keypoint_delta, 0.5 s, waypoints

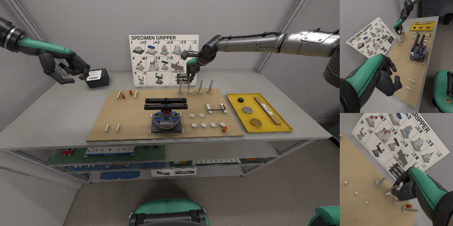R 113 338 553, 0 100 1, -30 -1 95, 0, tips 15 37 124, 16 56 126, 6 45 63, -10 41 57, -22 42 52. L -293 209 319, 25 94 -23, -68 0 -74, 4, tips 18 -33 106, 18 -61 108, 6 -43 74, -10 -40 66, -22 -39 60. Base. Head -3 40. Camera 457, 1 74 67, 100 -1 0

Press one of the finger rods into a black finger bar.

R428453423500501504500501503t501511496i502489496m500500500r500502499l500500499 L500500499497500498503500504t500500500i500499500m500500500r500500500l500500500 B500500500
